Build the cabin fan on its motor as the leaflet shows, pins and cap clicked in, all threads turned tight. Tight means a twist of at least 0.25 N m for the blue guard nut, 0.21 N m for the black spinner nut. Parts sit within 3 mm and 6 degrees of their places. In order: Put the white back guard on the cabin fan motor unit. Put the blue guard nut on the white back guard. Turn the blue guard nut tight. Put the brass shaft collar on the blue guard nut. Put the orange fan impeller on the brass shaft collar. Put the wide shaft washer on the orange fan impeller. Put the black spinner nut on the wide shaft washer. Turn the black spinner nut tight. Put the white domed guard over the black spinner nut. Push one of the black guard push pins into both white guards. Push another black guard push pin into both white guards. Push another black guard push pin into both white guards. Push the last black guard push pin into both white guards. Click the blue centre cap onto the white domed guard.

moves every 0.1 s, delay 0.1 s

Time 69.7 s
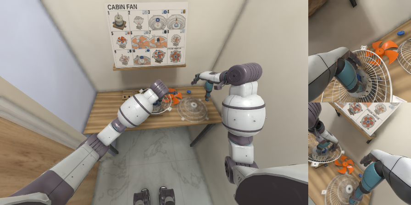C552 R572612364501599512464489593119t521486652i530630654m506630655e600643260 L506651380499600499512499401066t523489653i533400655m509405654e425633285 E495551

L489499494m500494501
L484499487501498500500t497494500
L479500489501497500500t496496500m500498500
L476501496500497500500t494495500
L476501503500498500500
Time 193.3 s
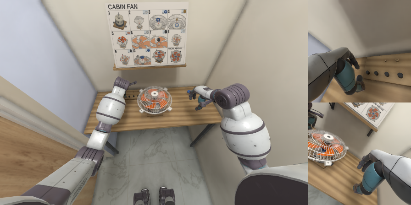C552 R566624348499599512488488599058t522519653i534597655m509597655e613641234 L431666404496600503567505426012t524465633i526421635m508446591e420638276 E495551

R503501498 L499520505501497500500e493496503
L499513500
L500503499
hold
hold
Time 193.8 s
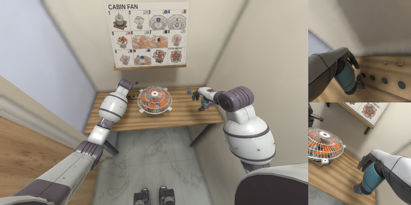C552 R568624347500599513490487599058t522519653i534597655m509597655e614641233 L431672406495600503571506430011t524464633i526419635m508446593e418638276 E495551

hold
L500501500
hold
hold
hold
L501507501499500499500
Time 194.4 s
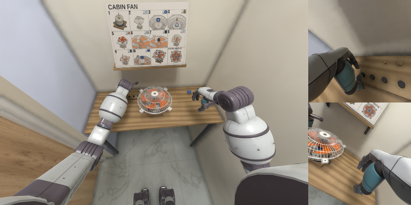C552 R568625347500599512490488599058t522519653i534597655m509597655e614641233 L431672406495600503571506430011t524464633i526419635m508446593e418638276 E495551

L501513502
L500515501
L500514500
R500500500 L500511500
L500507500
